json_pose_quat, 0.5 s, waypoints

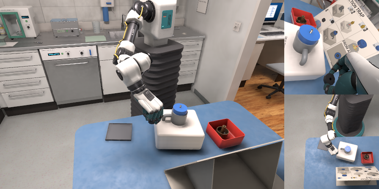R 558 -465 156, 0 -1 -100, 91 42 0, 12, tips 15 28 124, 15 65 125, 6 44 64, -10 41 57, -21 40 52. Base. Camera 969 -798 623, -69 47 -55, 55 83 2
{"arm": {"position": [0.558, -0.465, 0.156], "rotation": [0.002, 0.538, 0.843, -0.002], "gripper": 0.012, "thumb": [0.015, 0.028, 0.124], "index": [0.015, 0.065, 0.125], "middle": [0.006, 0.044, 0.064], "ring": [-0.010, 0.041, 0.057], "little": [-0.021, 0.040, 0.052]}, "base": [0.000, 0.000, 0.000]}

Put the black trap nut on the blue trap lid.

{"arm": {"position": [0.572, -0.354, 0.221], "rotation": [-0.001, 0.323, 0.946, 0.001], "gripper": 0.000, "thumb": [0.016, 0.039, 0.121], "index": [0.017, 0.053, 0.122], "middle": [0.006, 0.045, 0.063], "ring": [-0.010, 0.043, 0.056]}}
